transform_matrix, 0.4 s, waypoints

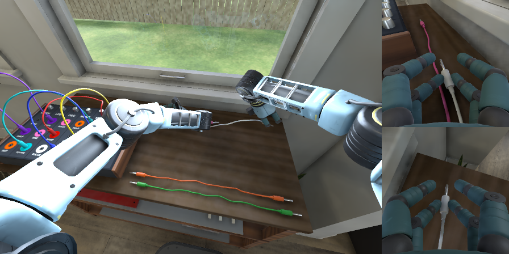R 621 -221 88, 20 -58 -79, -95 -32 0, 25, tips 19 -21 131, 19 21 131, -19 11 134, -19 -14 134. L 629 232 40, 38 86 -34, 91 -41 0, 30, tips 19 24 131, 19 -22 131, -19 -9 130, -19 16 133. Base. Camera 132 13 536, 65 12 -75, 18 -98 0
right matrix: 0.251 -0.948 0.197 0.621 -0.748 -0.319 -0.582 -0.221 0.615 -0.001 -0.789 0.088; gripper: 0.025; thumb: 0.019 -0.021 0.131; index: 0.019 0.021 0.131; middle: -0.019 0.011 0.134; ring: -0.019 -0.014 0.134
left matrix: 0.138 0.913 0.384 0.629 0.307 -0.408 0.860 0.232 0.942 0.000 -0.337 0.040; gripper: 0.030; thumb: 0.019 0.024 0.131; index: 0.019 -0.022 0.131; middle: -0.019 -0.009 0.130; ring: -0.019 0.016 0.133
base: 0.000 0.000 0.000

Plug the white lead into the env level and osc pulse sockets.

right index: 0.019 0.020 0.131; middle: -0.019 -0.002 0.129; ring: -0.019 -0.004 0.131
left gripper: 0.032; thumb: 0.019 0.025 0.131; index: 0.019 -0.024 0.131; middle: -0.019 -0.004 0.129; ring: -0.019 0.011 0.130
